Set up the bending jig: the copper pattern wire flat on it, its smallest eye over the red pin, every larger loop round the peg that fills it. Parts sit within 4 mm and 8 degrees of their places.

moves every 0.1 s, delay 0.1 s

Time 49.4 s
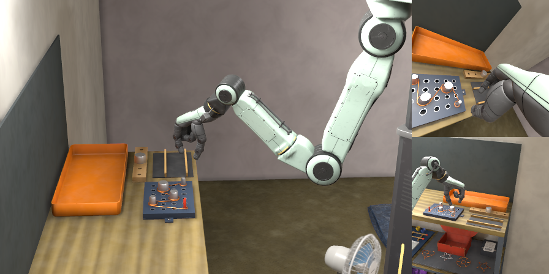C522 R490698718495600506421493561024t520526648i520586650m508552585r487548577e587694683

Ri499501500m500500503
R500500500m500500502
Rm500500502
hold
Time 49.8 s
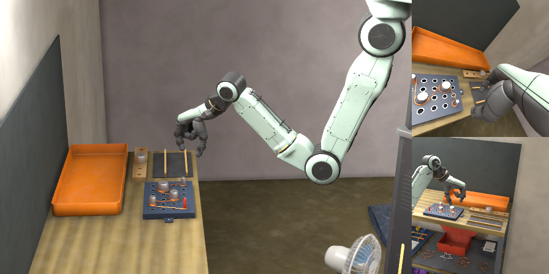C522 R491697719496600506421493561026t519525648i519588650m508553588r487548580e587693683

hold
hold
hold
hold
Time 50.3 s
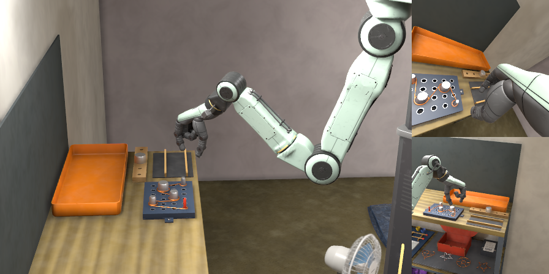C522 R491697719496600506421493561026t519525648i519588650m508552589r487548580e587693683

done
